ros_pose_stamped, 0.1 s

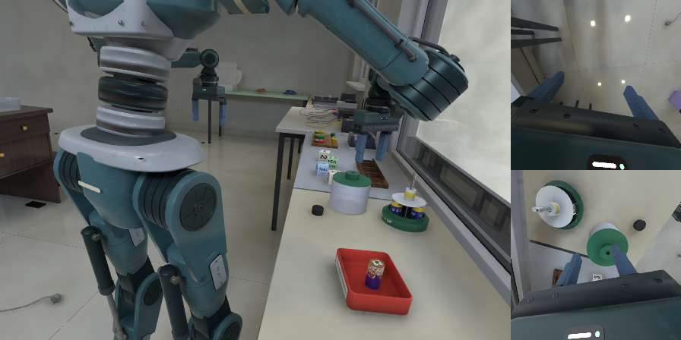R 429 -359 155, 0 0 -100, -78 63 0, 56. L 463 218 168, 0 0 -100, 0 100 0, 110. Base. Camera -394 -492 369, 82 48 -33, 52 -85 6
right_pose: {position: {x: 0.4288, y: -0.3585, z: 0.1548}, orientation: {x: 0.432, y: -0.902, z: 0.001, w: 0.002}}
right_gripper: {position: 0.0558}
left_pose: {position: {x: 0.4634, y: 0.2183, z: 0.1683}, orientation: {x: 0.000, y: -1.000, z: 0.000, w: 0.001}}
left_gripper: {position: 0.1100}
base: {forward: 0.0000, left: 0.0000, turn_left: 0.000}

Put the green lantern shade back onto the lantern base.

right_pose: {position: {x: 0.4279, y: -0.3275, z: 0.1368}, orientation: {x: 0.432, y: -0.902, z: 0.000, w: 0.001}}
base: {forward: 0.0000, left: -0.0001, turn_left: 0.000}
